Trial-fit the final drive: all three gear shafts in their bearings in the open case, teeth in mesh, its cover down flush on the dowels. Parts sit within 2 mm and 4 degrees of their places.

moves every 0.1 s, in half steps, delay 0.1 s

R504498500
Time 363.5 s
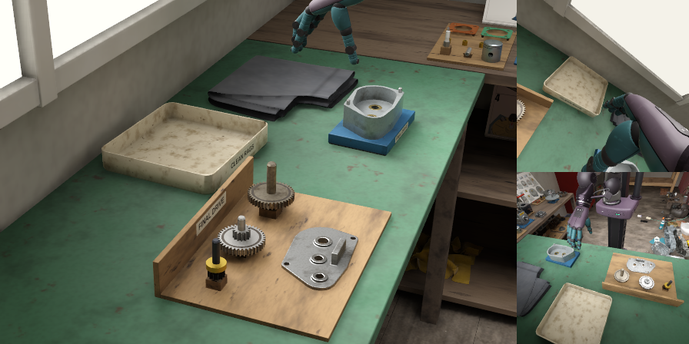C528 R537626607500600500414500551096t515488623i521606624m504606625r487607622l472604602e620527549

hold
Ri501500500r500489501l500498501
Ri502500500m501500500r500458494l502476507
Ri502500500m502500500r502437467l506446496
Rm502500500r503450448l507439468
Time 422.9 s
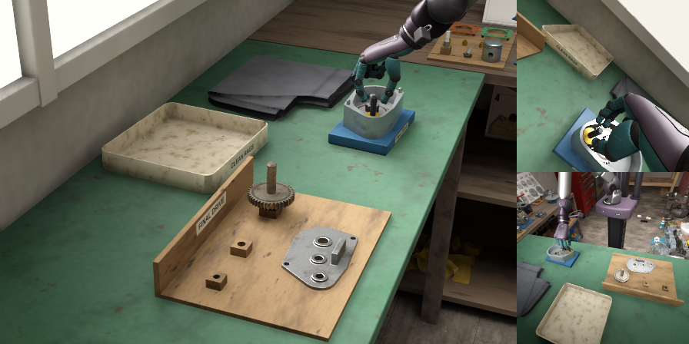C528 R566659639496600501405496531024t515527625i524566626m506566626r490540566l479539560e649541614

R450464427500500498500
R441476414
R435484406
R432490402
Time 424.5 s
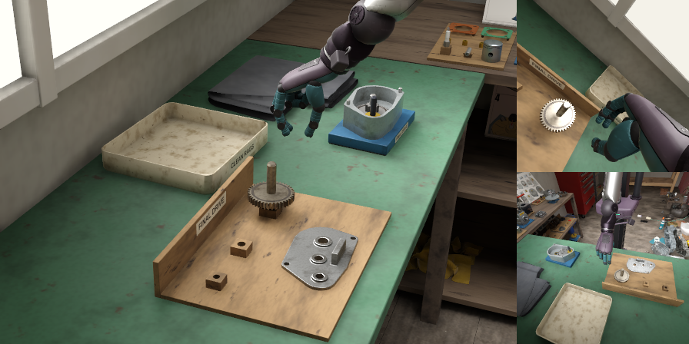C528 R523653579500600500405500531024t515527625i524566626m506566626r490540566l479539560e604534552

R452512429500500500500
R465516448
R480514467
hold
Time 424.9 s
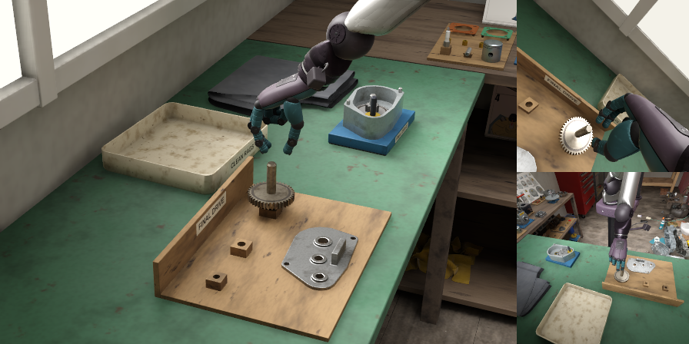C528 R514655566500600500405500531024t515527625i524566626m506566626r490540566l479539560e599541535

R498502494
hold
hold
hold
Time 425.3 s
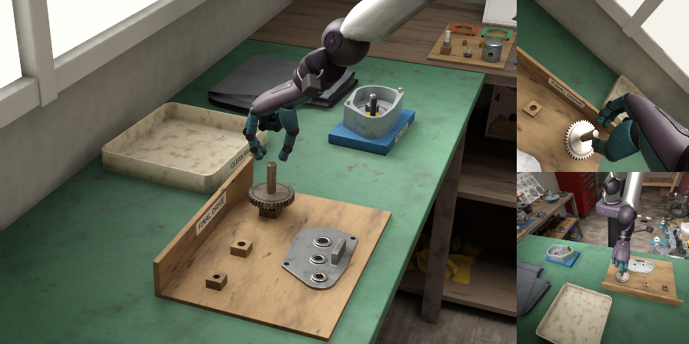C528 R512656564500600500405500531024t515527625i524566626m506566626r490540566l479539560e598543533

hold
hold
R504498502
R504498504
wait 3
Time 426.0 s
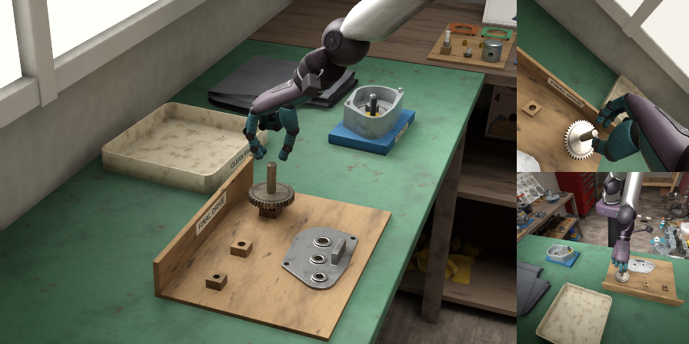C528 R512656565500600500405500531024t515527625i524566626m506566626r490540566l479539560e598543533

R504510500t500498500i500502500m500502500
R504524500
R504544500
R502556502
R504560500498498500500
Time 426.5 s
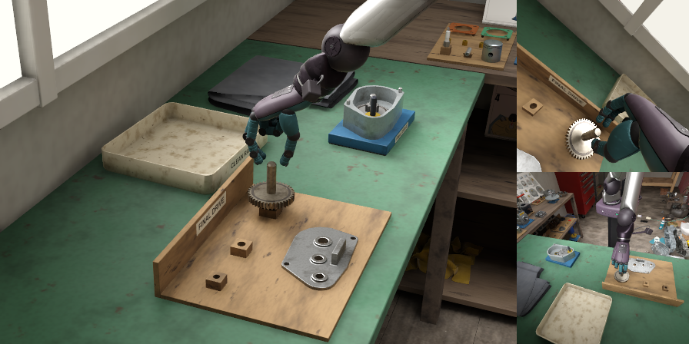C528 R513659564500600500405500531027t515526625i524568626m506568626r490540566l479539560e596543536

R504556502
R502544500
R502532500e477514543
R502518498e486508527
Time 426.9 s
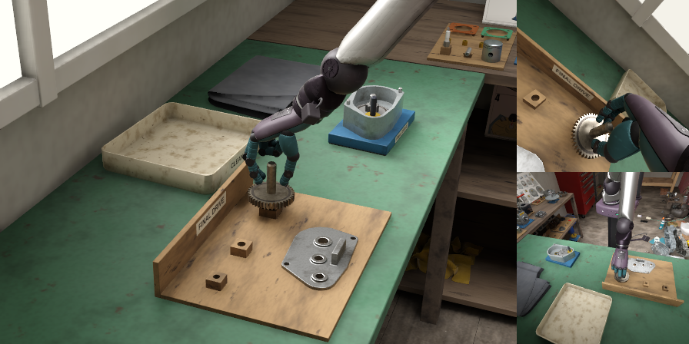C528 R513670565500600500405500530028t515525625i524568626m506568626r490540566l479539560e590546547

hold
hold
hold
hold
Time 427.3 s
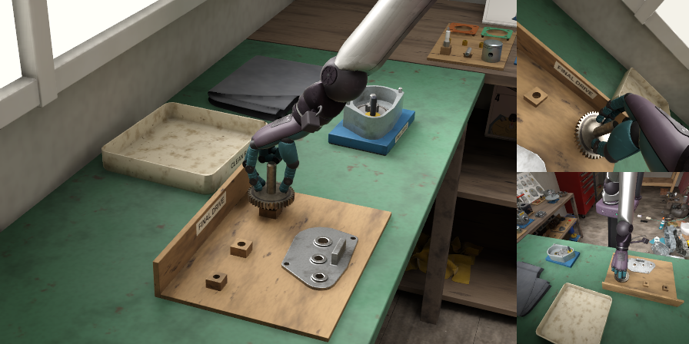C528 R513672564500600500405500530028t515525625i524568626m506568626r490540566l479539560e588547550

R502500502500502502500
hold
hold
R502498502502500500500
hold
